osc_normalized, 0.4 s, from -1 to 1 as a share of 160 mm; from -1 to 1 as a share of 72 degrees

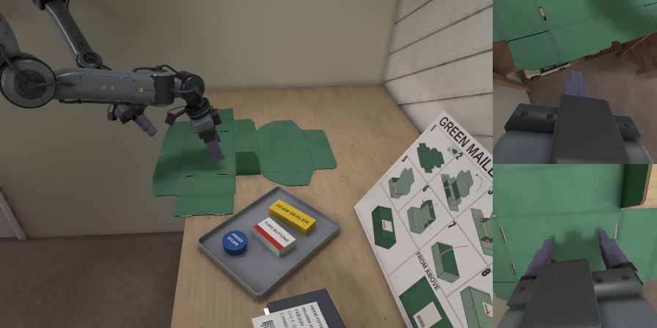R 472 -32 862, 29 4 -96, 12 -99 -1, 80. L 252 120 835, 63 -37 -68, -51 -86 0, 0. Base. Camera 541 -924 1455, 1 80 -59, 100 -4 -3

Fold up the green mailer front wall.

[0.026, -0.012, -0.095, 0.000, 0.000, 0.007, -0.70, 0.078, -0.071, -0.178, -0.018, -0.026, -0.012, 0.99, 0.000, 0.000, 0.000]
